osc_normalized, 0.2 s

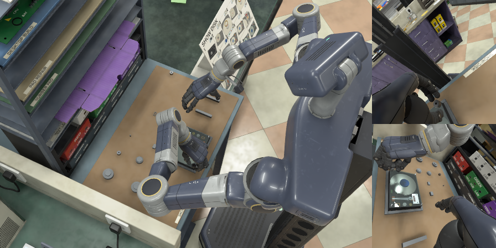R 398 -153 985, 0 0 -100, 64 76 0, 96, tips 15 -18 120, 21 110 122, 4 112 122, -12 113 119, -27 106 101. L 333 66 931, 0 1 -100, 100 -8 0, 22, tips 15 -28 124, 24 -65 126, 6 -65 125, -10 -40 65, -22 -40 58. Base. Camera 129 654 2359, 18 -45 -88, -91 -42 3

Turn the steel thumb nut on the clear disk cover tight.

[0.000, 0.000, 0.000, 0.000, 0.000, 0.000, -1.00, 0.000, 0.000, 0.000, 0.000, 0.000, 0.000, 0.000, 0.000, 0.000, 0.000, 0.000, 0.000, 0.000, 0.000, 0.000, -0.001, 0.006, 0.003, -0.002, 0.002, 0.614, 0.54, 0.000, 0.000, 0.000, 0.000, 0.000, 0.000, 0.000, 0.000, 0.000, 0.000, 0.000, 0.000, 0.000, 0.000, 0.000, 0.000, 0.000, 0.000]
